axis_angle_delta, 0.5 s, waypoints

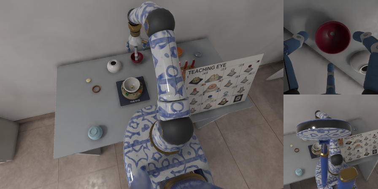R 643 1 81, -1 0 -100, -29 96 0, 101, tips 0 -59 147, 50 29 147, -51 29 147. Base. Head -15 64. Camera 0 135 762, 42 -11 -90, -26 -97 0

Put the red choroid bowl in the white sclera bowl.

position: -0.5 0.0 -1.6; rotation: -0.32 -0.94 0.07 0.5; gripper: 10.2; thumb: 0.0 0.0 0.0; index: 0.0 0.0 0.0; middle: -0.1 0.0 0.0
head: 0.0 -0.1
